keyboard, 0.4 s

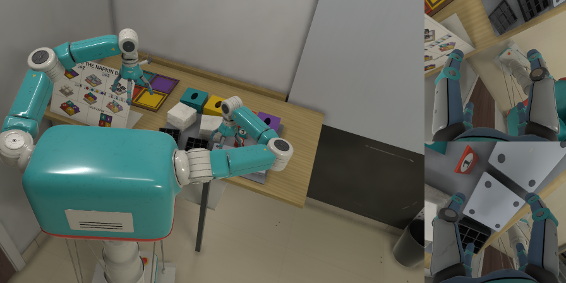R 162 1094 1101, 0 100 -1, -41 -1 -91, 125, tips 0 -70 123, 69 0 123, 0 69 123, -69 0 123. L -235 851 1115, 0 100 0, 100 0 0, 126, tips 0 73 123, 73 0 123, 0 -73 123, -73 0 123. Base. Camera 2023, 7 70 71, 100 -9 0

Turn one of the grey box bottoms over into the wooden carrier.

R> d1 f4 w2 q1
